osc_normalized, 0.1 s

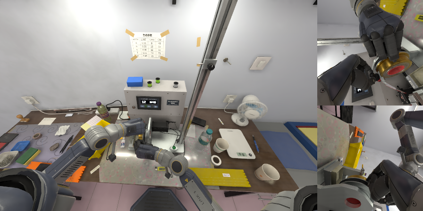R 362 116 954, 83 41 -37, -39 91 14, 0, tips 21 44 80, 17 47 124, 6 43 75, -10 40 66, -22 39 59. L 433 120 1010, 76 0 -66, -5 100 -5, 5, tips 16 -32 124, 17 -59 125, 7 -45 63, -10 -43 56, -22 -42 51. Base. Head 3 46. Camera 108 4 1504, 70 4 -72, 5 -100 0

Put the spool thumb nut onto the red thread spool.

[0.006, 0.000, -0.006, 0.000, 0.000, 0.000, 1.00, 0.000, 0.000, 0.000, 0.006, -0.007, 0.000, 0.000, 0.000, 0.000, 0.000, 0.000, 0.000, 0.000, 0.000, 0.000, 0.000, 0.000, 0.000, 0.000, 0.000, 0.000, 0.79, 0.000, 0.026, 0.006, 0.000, -0.026, 0.007, 0.000, 0.000, 0.000, 0.000, 0.000, 0.006, 0.000, 0.006, 0.006, 0.000, 0.000, 0.000, 0.000, 0.000]
